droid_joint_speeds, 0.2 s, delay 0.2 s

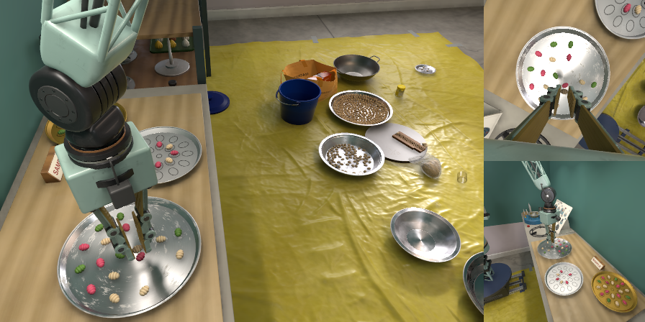R joints -64 47 104 0 29 39, 366 692 79, 0 0 -100, 43 -90 0, 20. Torso joints 147. Camera -53 538 658, 73 -8 -68, -11 -99 0

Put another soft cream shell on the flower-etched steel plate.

[0.22, 0.10, -0.29, 0.06, 0.21, 0.46, 0.89, 0.000]
